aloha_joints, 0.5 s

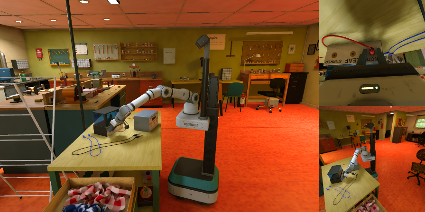R joints -61 69 41 -45 62 89, 562 635 53, 65 -10 -75, 14 99 -1, 29. Torso joints 490. Base. Camera -207 1676 569, 33 -91 -26, -94 -34 -1
[-1.073, 1.210, 0.718, -0.781, 1.077, 1.548, 0.27, 0.490, 0.000, 0.000, 0.000]

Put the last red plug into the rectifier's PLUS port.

[-1.077, 1.187, 0.746, -0.783, 1.071, 1.548, 0.27, 0.490, 0.000, 0.000, 0.001]
